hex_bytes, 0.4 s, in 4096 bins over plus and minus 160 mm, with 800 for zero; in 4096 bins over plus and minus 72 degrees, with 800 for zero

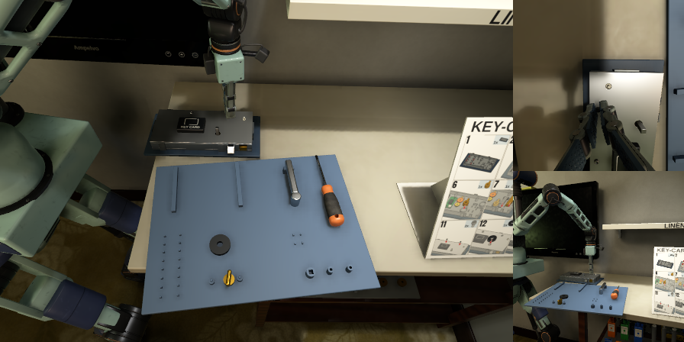R -55 553 606, 0 100 1, 26 1 -96, 8. Base. Camera 613, 2 81 59, 100 -3 0

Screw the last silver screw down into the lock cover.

8067FC7FF80280BB12FFF800800800
